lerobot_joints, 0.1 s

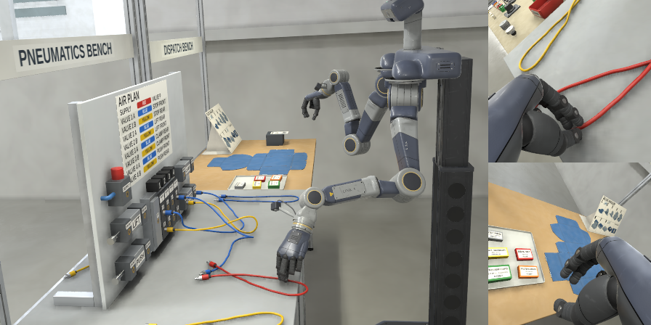R joints 31 34 10 121 -3 -106 -6, 412 -458 1152, 16 -13 -98, 77 -60 21, 27, tips 15 26 124, 24 68 126, 6 68 125, -10 40 66, -21 39 59. L joints 79 37 -66 67 4 -56 62, 461 582 856, 14 -2 -99, -33 -94 -3, 1, tips 15 -37 125, 24 -51 126, 7 -55 125, -10 -40 66, -21 -39 60. Torso joints 691. Base. Camera 324 2021 1557, 16 -96 -24, -99 -15 -5
{"right_j1.pos": 30.9, "right_j2.pos": 34.0, "right_j3.pos": 9.9, "right_j4.pos": 121.2, "right_j5.pos": -2.9, "right_j6.pos": -105.7, "right_j7.pos": -5.6, "right_grip.pos": 28, "right_thumb_x.pos": 14.9, "right_thumb_y.pos": 25.6, "right_thumb_z.pos": 124.5, "right_index_x.pos": 23.7, "right_index_y.pos": 67.9, "right_index_z.pos": 125.5, "right_middle_x.pos": 6.3, "right_middle_y.pos": 67.7, "right_middle_z.pos": 125.4, "right_ring_x.pos": -10.1, "right_ring_y.pos": 39.7, "right_ring_z.pos": 65.9, "right_little_x.pos": -21.5, "right_little_y.pos": 39.0, "right_little_z.pos": 59.5, "left_j1.pos": 78.9, "left_j2.pos": 36.6, "left_j3.pos": -65.8, "left_j4.pos": 66.9, "left_j5.pos": 4.1, "left_j6.pos": -55.9, "left_j7.pos": 62.3, "left_grip.pos": 1, "left_thumb_x.pos": 14.8, "left_thumb_y.pos": -37.1, "left_thumb_z.pos": 124.8, "left_index_x.pos": 24.0, "left_index_y.pos": -51.1, "left_index_z.pos": 125.8, "left_middle_x.pos": 6.5, "left_middle_y.pos": -54.8, "left_middle_z.pos": 125.1, "left_ring_x.pos": -9.7, "left_ring_y.pos": -40.4, "left_ring_z.pos": 66.1, "left_little_x.pos": -21.2, "left_little_y.pos": -39.2, "left_little_z.pos": 59.6, "t1.pos": 691.4, "forward.pos": 0.0, "left.pos": 0.0, "turn_left.pos": 0.0}

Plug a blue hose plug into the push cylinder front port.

{"right_j1.pos": 30.9, "right_j2.pos": 34.1, "right_j3.pos": 9.9, "right_j4.pos": 121.2, "right_j5.pos": -3.0, "right_j6.pos": -105.7, "right_j7.pos": -5.6, "right_grip.pos": 28, "right_thumb_x.pos": 14.9, "right_thumb_y.pos": 25.6, "right_thumb_z.pos": 124.5, "right_index_x.pos": 23.7, "right_index_y.pos": 67.9, "right_index_z.pos": 125.5, "right_middle_x.pos": 6.3, "right_middle_y.pos": 67.7, "right_middle_z.pos": 125.4, "right_ring_x.pos": -10.1, "right_ring_y.pos": 39.7, "right_ring_z.pos": 65.9, "right_little_x.pos": -21.5, "right_little_y.pos": 39.0, "right_little_z.pos": 59.5, "left_j1.pos": 78.9, "left_j2.pos": 36.6, "left_j3.pos": -65.8, "left_j4.pos": 66.7, "left_j5.pos": 4.1, "left_j6.pos": -55.8, "left_j7.pos": 62.3, "left_grip.pos": 0, "left_thumb_x.pos": 14.8, "left_thumb_y.pos": -43.6, "left_thumb_z.pos": 124.8, "left_index_x.pos": 23.9, "left_index_y.pos": -46.7, "left_index_z.pos": 124.6, "left_middle_x.pos": 6.5, "left_middle_y.pos": -49.8, "left_middle_z.pos": 125.1, "left_ring_x.pos": -9.7, "left_ring_y.pos": -40.4, "left_ring_z.pos": 66.1, "left_little_x.pos": -21.0, "left_little_y.pos": -39.3, "left_little_z.pos": 59.6, "t1.pos": 691.3, "forward.pos": 0.0, "left.pos": -0.1, "turn_left.pos": 0.0}
